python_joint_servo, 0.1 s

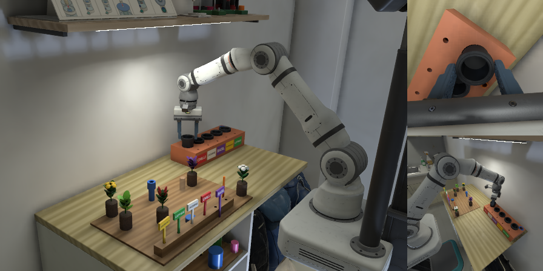R joints 3 41 76 -1 63 51, 696 -40 115, 0 -1 -100, 80 59 -1, 55. Torso joints 488. Base. Camera -215 1119 665, 55 -76 -35, -80 -59 3
arm.servo_j([0.059, 0.718, 1.332, -0.013, 1.094, 0.882])
arm.gripper.move(0.055)
torso.move(0.488)
base.move(0.000, 0.000, 0.000)

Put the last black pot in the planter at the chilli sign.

arm.servo_j([0.062, 0.731, 1.344, -0.007, 1.071, 0.877])
arm.gripper.move(0.051)
